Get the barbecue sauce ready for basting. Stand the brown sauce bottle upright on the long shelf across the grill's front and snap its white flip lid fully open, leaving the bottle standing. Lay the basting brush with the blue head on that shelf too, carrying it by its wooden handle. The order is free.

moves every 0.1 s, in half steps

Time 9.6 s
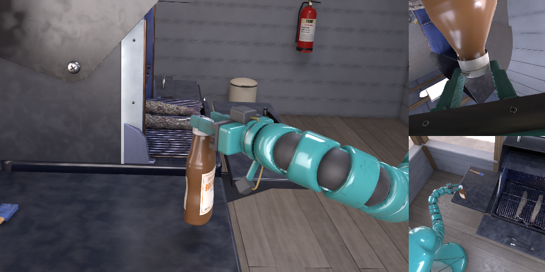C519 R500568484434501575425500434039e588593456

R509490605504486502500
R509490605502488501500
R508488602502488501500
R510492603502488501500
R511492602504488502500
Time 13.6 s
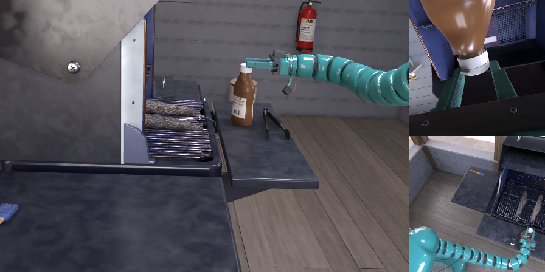C519 R535578666400499498502500400039e624579617

hold
R500500496503500495500
R500500496508500490500
R500498496511500488500
R500496496513500484500
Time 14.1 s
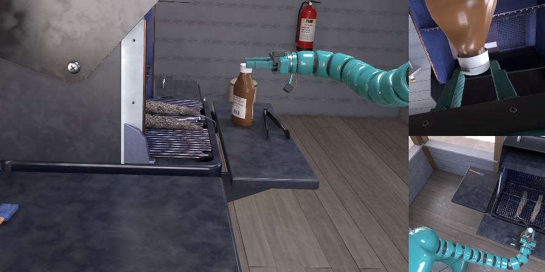C519 R535578666400505498502503400039e624578617

R498494495516500479500
R498492495520500477500
R497492494522498476500
R497492494524498472500
R497494494523500471500
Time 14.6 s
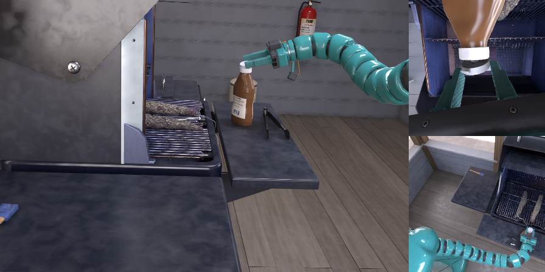C519 R534577665405532501506522403039e621571616

R496494495523500471500
R497496494523500471500
R495496493523500471500
R495496493523500471500
R495498493523500470500
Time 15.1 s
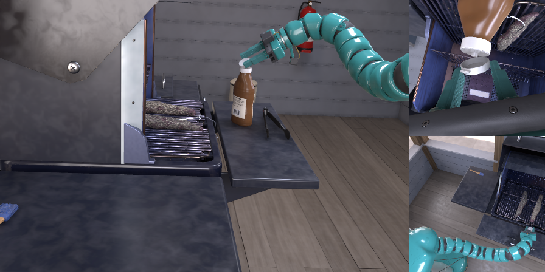C519 R532576664418556511515539409039e614562614

R497498494525500470500
R497498494525498470500
R494500494523500470500
R494500494523500470500
R495502493523500470500
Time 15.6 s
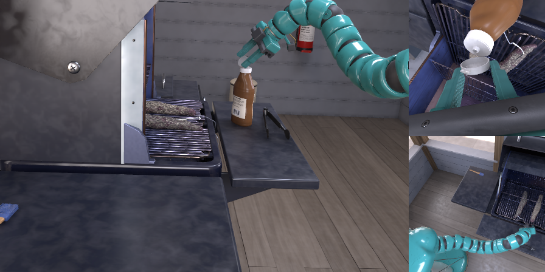C519 R531576663438574525529552420039e603554609

R497502494525500470500
R495504493525500470500
R494504494524500468500
R494506494524500468500
R495506493523500470500
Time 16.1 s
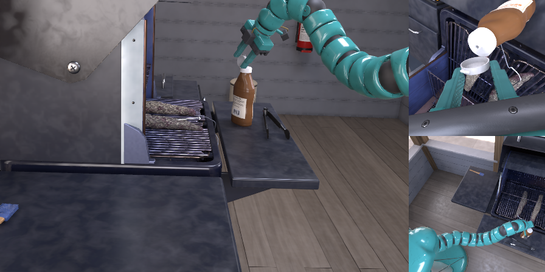C519 R530576662461581543545558432039e589551600

R495506493523500470500
R496508495524500468500
R497508494524500468500
R498508495523500470500
R498510495523500470500
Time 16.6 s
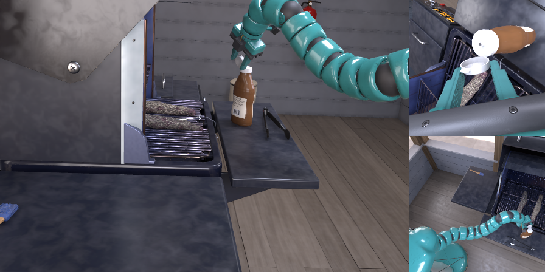C519 R529577661482579559560556443039e575551587

R498510495522500469500
R497512494523500467500
R498512495523500467500
R498512495522500469500
R500512496521502470500
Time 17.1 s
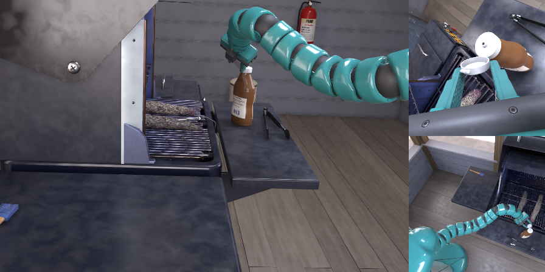C519 R528579661504566575576547455039e562554574

R503512495522502469500
R502512496522500469500
R502514496522500469500
R502512496523500471500
R502512496518500476500
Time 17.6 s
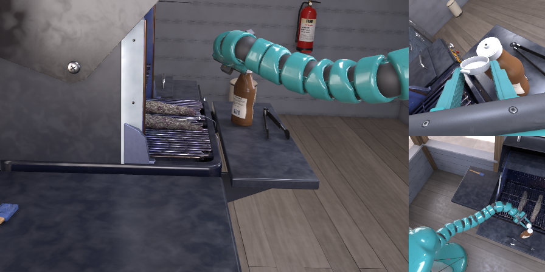C519 R528581661521544588588532464039e554560565

R503510499513500480500
R503506499506500489500
hold
hold
R504504497
R504506497498500499515
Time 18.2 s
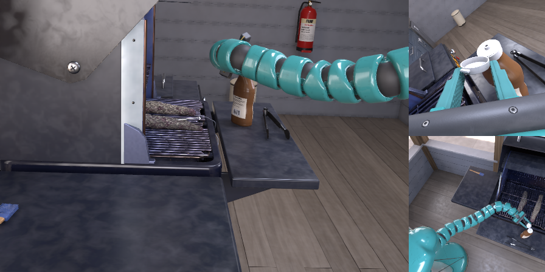C519 R528582661524535590590526466039e552562563

hold
hold
R504506500
hold
hold
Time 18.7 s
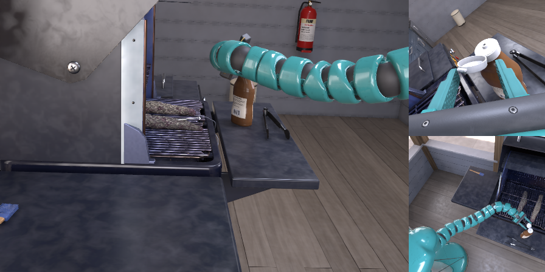C519 R528583661524535590590526466054e552562563

R501496494
R500490488
R498480478
R494468465
R492460457501502503500
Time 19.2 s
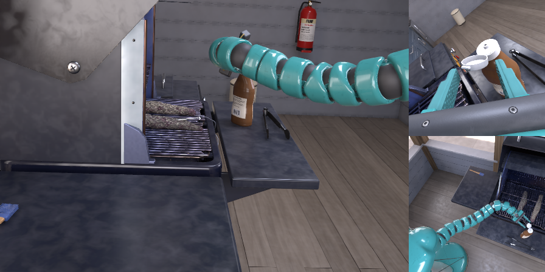C519 R527579657524536590590526466054e552562560

R499468456500506509500
R504476459500510516504
R512492466502514522500
R514504474505518528507
R518512480503520531500
